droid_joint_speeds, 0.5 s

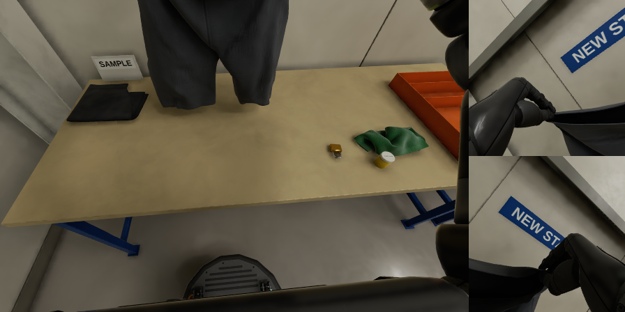R joints 110 31 -78 75 35 -55 56, 710 -163 551, 75 1 -67, 67 0 75, 0, tips 15 35 122, 20 46 124, 3 43 124, -13 47 121, -28 49 109. L joints 112 31 -82 76 36 -55 60, 708 160 552, 75 0 -66, -66 0 -75, 0, tips 14 -43 125, 22 -49 125, 9 -52 127, -13 -47 121, -27 -49 109. Torso joints 304. Base. Head -5 52. Camera 84 -6 585, 58 -5 -81, -9 -100 0

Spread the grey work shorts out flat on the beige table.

[0.00, 0.00, 0.00, 0.00, 0.00, 0.00, 0.00, 1.00, 0.000, 0.000, 0.000, 0.000, 0.000, 0.000, 0.000, 0.000, 0.000, 0.000, 0.000, 0.000, 0.000, 0.000, 0.000, 0.00, 0.00, 0.00, 0.00, 0.00, 0.00, 0.00, 0.99, 0.000, 0.000, 0.000, 0.000, 0.000, 0.000, 0.000, 0.000, 0.000, 0.000, 0.000, 0.000, 0.000, 0.000, 0.000, 0.000, 0.000, 0.000, 0.000, 0.00, 0.00]
